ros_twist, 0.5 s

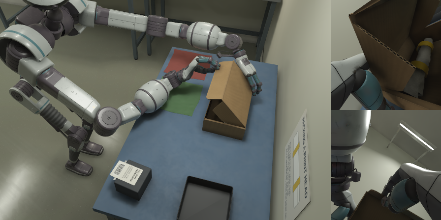R 915 124 1046, 100 -2 0, 0 0 100, 0, tips 22 53 152, 29 72 154, 6 73 153. L 1089 174 917, 26 -17 -95, -67 68 -30, 106, tips 21 5 154, 30 -121 155, 6 -121 154. Base. Camera 997 -1006 1939, -20 65 -74, 96 29 0

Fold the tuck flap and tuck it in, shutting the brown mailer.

right_twist: {linear: {x: 0.010, y: 0.000, z: -0.014}, angular: {x: 0.01, y: 0.05, z: 0.01}}
right_gripper: {position: 0.000}
right_thumb: {thumb_x: 0.000, thumb_y: 0.000, thumb_z: 0.000}
right_index: {index_x: 0.000, index_y: 0.000, index_z: 0.000}
right_middle: {middle_x: 0.000, middle_y: 0.000, middle_z: 0.000}
left_twist: {linear: {x: 0.000, y: 0.000, z: 0.000}, angular: {x: 0.00, y: 0.00, z: 0.00}}
left_gripper: {position: 0.103}
left_thumb: {thumb_x: 0.000, thumb_y: 0.000, thumb_z: 0.000}
left_index: {index_x: 0.000, index_y: 0.000, index_z: 0.000}
left_middle: {middle_x: 0.000, middle_y: 0.000, middle_z: 0.000}
cmd_vel: {linear: {x: 0.000, y: 0.000}, angular: {z: 0.000}}
